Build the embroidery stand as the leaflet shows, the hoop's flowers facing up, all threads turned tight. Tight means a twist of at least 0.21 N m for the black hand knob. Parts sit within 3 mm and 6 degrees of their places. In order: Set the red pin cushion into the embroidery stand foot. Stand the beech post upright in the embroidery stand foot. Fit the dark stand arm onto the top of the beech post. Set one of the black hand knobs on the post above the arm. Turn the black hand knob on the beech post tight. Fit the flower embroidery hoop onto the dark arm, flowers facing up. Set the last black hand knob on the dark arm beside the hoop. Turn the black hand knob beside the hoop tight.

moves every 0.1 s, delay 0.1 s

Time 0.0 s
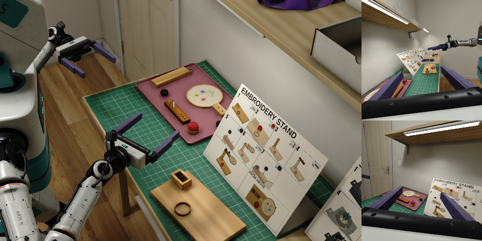C541 R479751532555507583583504444128e413753407 L422760618571507430430498428128e327800629

hold
B505500500
B518500500
B534500500
B545500501
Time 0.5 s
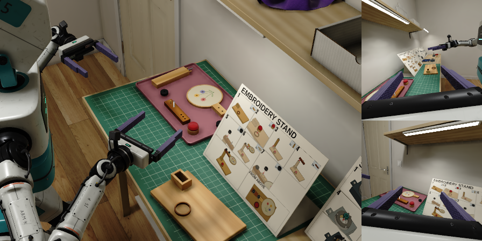C541 R486751534556507583583504444128e421753409 L429759620572507431430498428128e334800630

B549500501
B545500500
B534500500
B518500500
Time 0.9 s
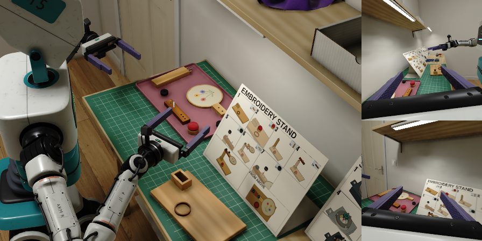C541 R506752539555507583583505444128e440753414 L449760625572507430430497428128e353800635

B504500495
B498500483
B498500467
R501501499 B499500452
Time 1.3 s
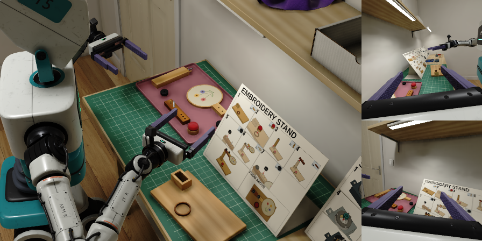C541 R506751533560507580580504440128e434753411 L453760621568507427427498432128e359800637

L501500499 B500500441
B501500434
R500500499 L501500499 B501500433
B500500438
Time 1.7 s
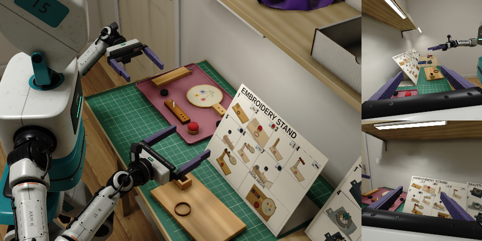C541 R503751508574507567567505426128e408752403 L468760606552507415415498447128e378800639

B500500447
B500500459
R501500501 L500500501 B500500474
hold
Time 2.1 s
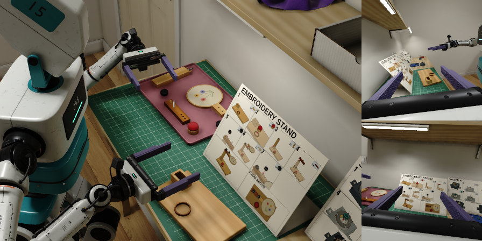C541 R498751493582507557557505418128e390752401 L476759594541507409409498459128e392800639

R500500502 L499500502
R501500501
hold
hold
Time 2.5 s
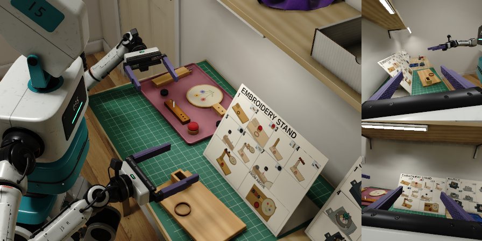C541 R498751493582507557557505418128e391753401 L476759594541507409409498459128e391800639

R501500500 L501500500500500500460
R505498498498503501500 L509500501503503499460
R510496495495506503500 L518500501506506497460
R516493491493508506500 L528500502509509496500
R519490487491509508500 L535499503510511495460
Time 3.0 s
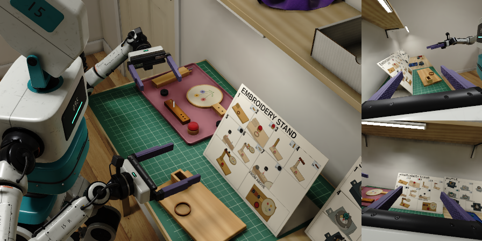C541 R501750491585512551551502414128e396752401 L482760594535512407406503465109e402796646

R515486483491508510500 L540498504510512494460
R508484480492507512500 L543499504510512494477
R500484479493505514500 L544504505509512494500
R494485481494503515500 L543511506508510495500
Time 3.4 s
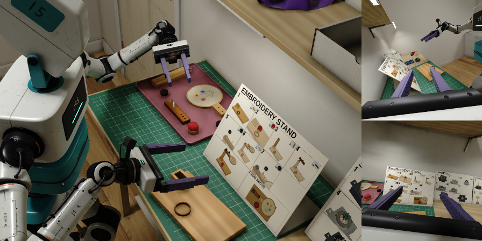C541 R507743484587532538541498409128e405745402 L499759596517524404402515486057e427781655

R489486484494502515500 L528527505508507498500
R485488486494502515500 L510542503509504501500
R484490489495501514500 L496549501510499504500
R485492492496501512500 L488548501511494506500e474510506
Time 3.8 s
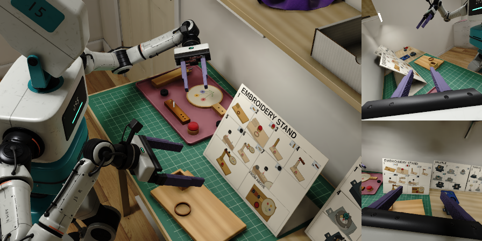C541 R501737477578554532538499408128e411739403 L509773598508535407401516498057e433778654

R488496495497501509500 L489540502511490507500e470508508
R492498496498500506500 L493533502510487507500e473504508
R496500497 L498528502509486507500
L501524503508486507500
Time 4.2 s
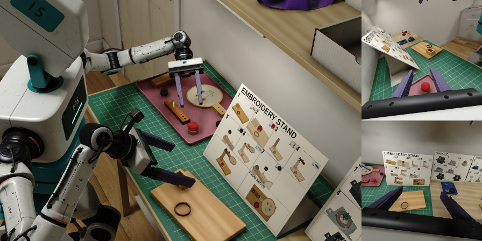C541 R497736474571564529538500408128e414736404 L505790599518551416402507484057e421780657

L502521503507485506500
L503519502506484505500
L503515501505486504500
L503511500504489503500
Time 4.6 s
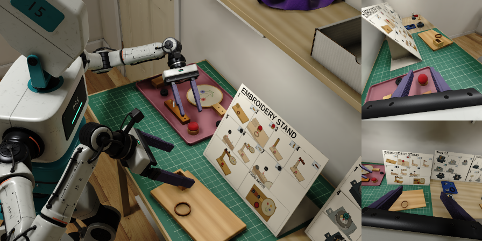C541 R497736474571564529538500408128e414736404 L506799600531561427408501462057e413780659

L502511499502492502500
L502510499501495501500
L501506499
L500502499500499500500
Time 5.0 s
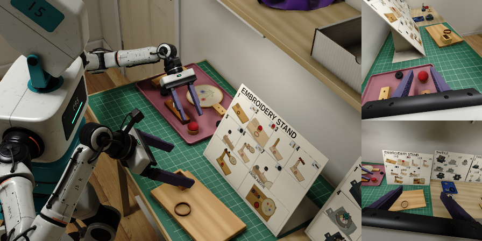C541 R497736474571564529538500408128e414736404 L507804599537564433412500452057e411781659

L500500500
hold
hold
hold
L500508498
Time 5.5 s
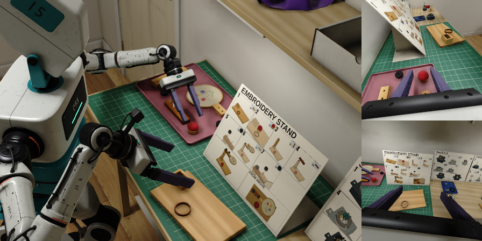C541 R497736474571564529538500408128e414736404 L507804599537564433412500452057e411781659

L501515496501501501500
L502517496
L502516496500500500500
L501514497
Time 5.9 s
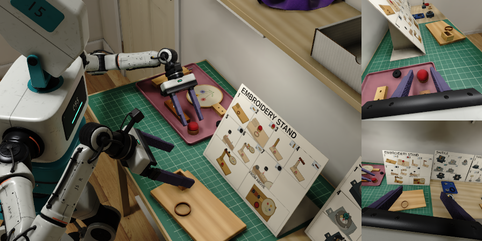C541 R497736474571564529538500408128e414736404 L507810598536565433412500452057e411783657

L501511498
L501508498
L501505499
hold
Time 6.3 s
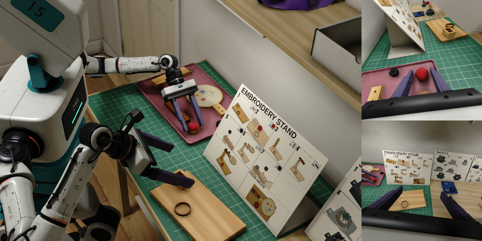C541 R497736474571564529538500408128e414736404 L508814597536565433412500452057e411785656

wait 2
L500500499500500500460
L500500500500500500460
L500500500500500500460
L500500500500500500460
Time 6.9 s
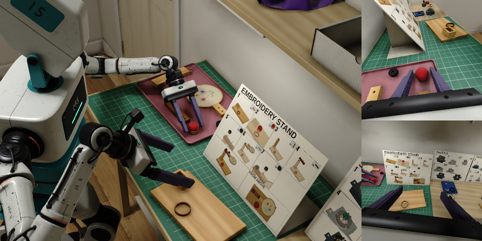C541 R497736474571564529538500408128e414736404 L508814597536565433412500452043e411785656

L500500500500500500490
L500500500500500500490
L500498500500500500490
L500495500
L500490500
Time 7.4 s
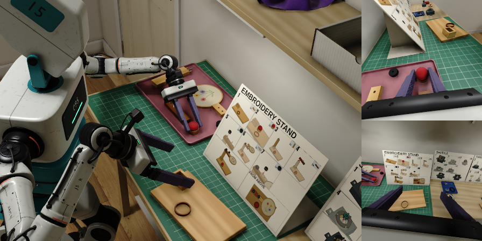C541 R497736474571564529538500408128e414736404 L508813597536565433412500452042e411784656

L500485500
L500484500
L500486500e503499501
L500491500
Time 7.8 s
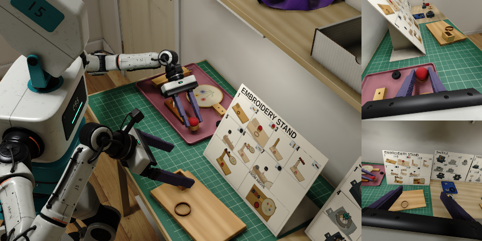C541 R497736474571564529538500408128e414736404 L508807597536565433412500452042e412783658

hold
L500499500
hold
hold
L499493498502504501500
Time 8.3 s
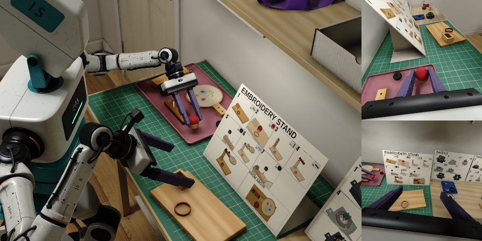C541 R497736474571564529538500408128e414736404 L508806597536565433412500452042e413783658

L497488494504508502500
L494496480504513502500
L490507464504516502500
L488509453503517501500
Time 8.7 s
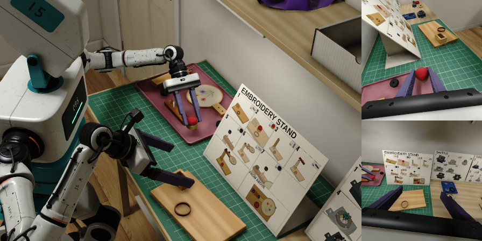C541 R497736474571564529538500408128e414736404 L505805588522570432405500469042e423779657

L485504450501517501500
L482494450499516500500e526512478
L481485451497515499500
L481479453496514499500
